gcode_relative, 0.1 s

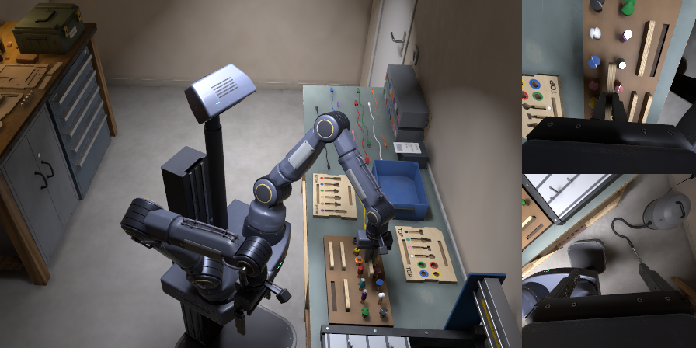R 312 -319 357, 0 0 -100, 0 -100 0, 110. L 458 189 126, 0 -1 -100, -88 -48 1, 10. Base. Camera 686 -892 1426, -39 64 -66, 85 52 0

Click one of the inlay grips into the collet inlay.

T2 G91 G1 X12.1 Y26.1 Z0.1 A0.2 B0.4 C-0.1 S0.2
